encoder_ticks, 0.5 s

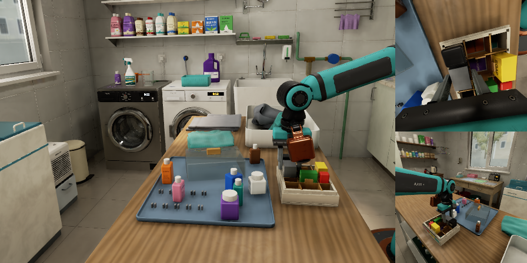R joints -22 -7 114 0 73 -75, 534 191 893, 0 0 -100, -99 -12 0, 47. Base. Camera 541 1150 1293, 28 -91 -29, -96 -29 -3
1798,1966,3349,2048,2876,1194,47,0,0,2048

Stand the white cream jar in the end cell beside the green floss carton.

1798,1962,3307,2047,2921,1191,47,0,0,2048
